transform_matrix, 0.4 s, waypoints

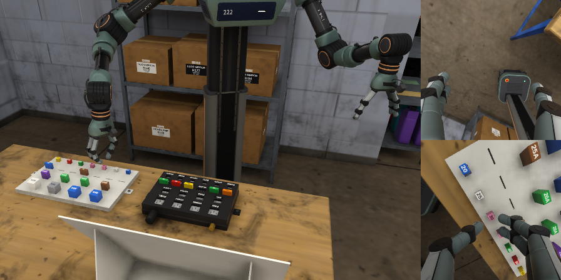R 333 -576 47, 6 -8 -99, 59 -80 11, 23, tips 0 -21 145, 12 20 147, -12 20 147. L 511 352 204, 0 0 -100, 0 -100 0, 126, tips 0 75 145, 12 -74 147, -12 -74 147. Base. Camera 1396 -466 678, -85 22 -48, 24 97 1
right matrix: 0.803 0.593 0.064 0.333 0.596 -0.799 -0.084 -0.576 0.002 0.105 -0.994 0.047; gripper: 0.023; thumb: 0.000 -0.021 0.145; index: 0.012 0.020 0.147; middle: -0.012 0.020 0.147
left matrix: 1.000 0.000 -0.002 0.511 0.000 -1.000 0.000 0.352 -0.002 0.000 -1.000 0.204; gripper: 0.126; thumb: 0.000 0.075 0.145; index: 0.012 -0.074 0.147; middle: -0.012 -0.074 0.147
base: 0.000 0.000 0.000

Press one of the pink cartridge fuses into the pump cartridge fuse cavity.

right matrix: 0.819 0.571 0.061 0.331 0.574 -0.814 -0.092 -0.577 -0.003 0.111 -0.994 0.038
left matrix: 1.000 0.000 -0.001 0.511 0.000 -1.000 -0.001 0.352 -0.001 0.001 -1.000 0.204
